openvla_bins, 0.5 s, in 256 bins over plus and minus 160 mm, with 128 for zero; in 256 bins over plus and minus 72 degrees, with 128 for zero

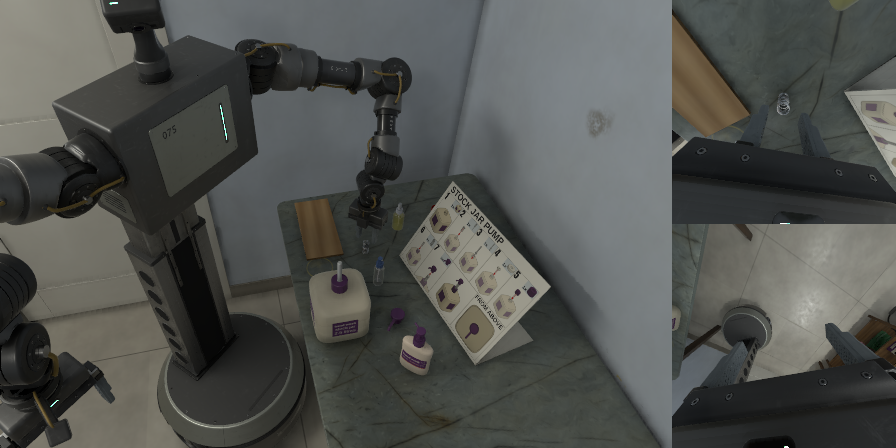R -388 300 723, 0 71 71, -56 59 -59, 110. L 96 38 1533, 0 71 71, 87 35 -35, 42. Base. Camera 1189, 0 -71 -71

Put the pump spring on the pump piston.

128 128 128 128 128 128 255 128 154 154 129 129 127 98 128 128 128
